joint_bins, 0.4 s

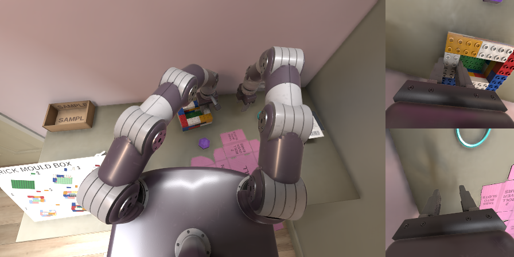R joints 8 63 9 75 0 33 -115, 536 -256 68, 0 0 -100, -96 -29 0, 46. L joints -29 67 17 52 0 44 47, 518 -68 63, 1 0 -100, -29 96 0, 30. Torso joints 788. Base. Head 0 63. Camera 6 -2 844, 45 0 -89, 0 -100 0

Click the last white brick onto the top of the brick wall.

128 128 128 129 128 127 128 125 128 128 128 128 129 128 126 0 128 128 128 128 128 128
